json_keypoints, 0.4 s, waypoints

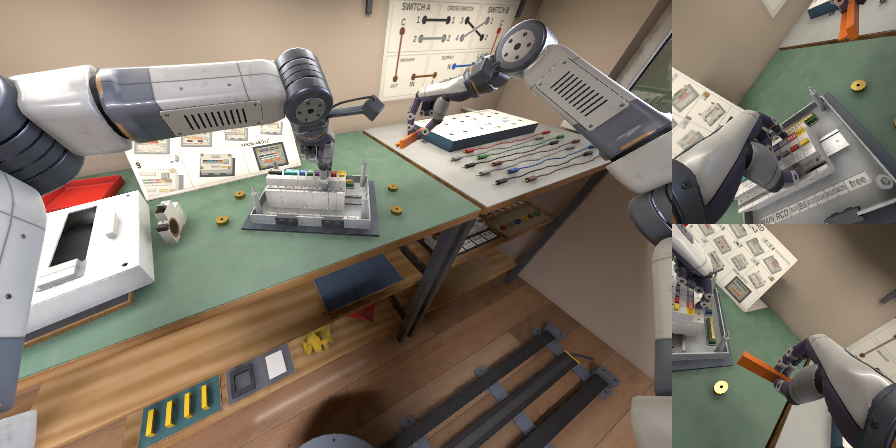R 693 -224 143, 18 16 -97, 71 66 24, 6, tips 15 37 123, 24 57 126, 7 59 125, -10 43 56, -22 42 51. L 596 5 78, 1 0 -100, -100 9 -1, 34, tips 17 -13 125, 20 -79 126, 6 -44 64, -10 -42 57, -21 -41 51. Base. Head -2 41. Camera 134 -3 336, 75 -3 -66, -4 -100 0
{"right": {"points": [670.9, -243.4, 258.9, 683.6, -232.3, 139.4, 701.9, -215.2, 145.7], "thumb": [14.5, 36.9, 123.5], "index": [24.0, 56.8, 125.8], "middle": [6.5, 58.6, 124.8], "ring": [-9.8, 42.8, 55.7], "little": [-22.0, 41.9, 50.6]}, "left": {"points": [594.8, 5.1, 197.8, 569.0, 7.8, 77.6, 622.6, 2.7, 78.1], "thumb": [17.1, -12.7, 124.5], "index": [19.7, -78.8, 126.0], "middle": [6.2, -44.5, 64.2], "ring": [-9.7, -42.3, 57.0], "little": [-21.5, -41.0, 51.5]}, "base": [0.0, 0.0, 0.000], "head": [-0.036, 0.720]}

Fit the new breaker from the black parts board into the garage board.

{"right": {"points": [670.8, -243.4, 259.0, 685.5, -230.4, 140.2, 699.7, -217.1, 145.1], "thumb": [17.4, 54.0, 117.1], "index": [22.5, 47.1, 122.3], "middle": [5.9, 51.5, 121.3], "ring": [-9.9, 43.1, 55.7], "little": [-21.3, 41.1, 51.2]}, "left": {"points": [594.8, 4.0, 201.8, 567.2, 7.1, 81.6, 624.2, 1.2, 82.1], "thumb": [15.1, -10.7, 124.5], "index": [15.7, -82.8, 126.0], "middle": [6.2, -43.6, 73.1], "ring": [-9.7, -40.1, 65.7], "little": [-21.7, -39.6, 57.1]}}
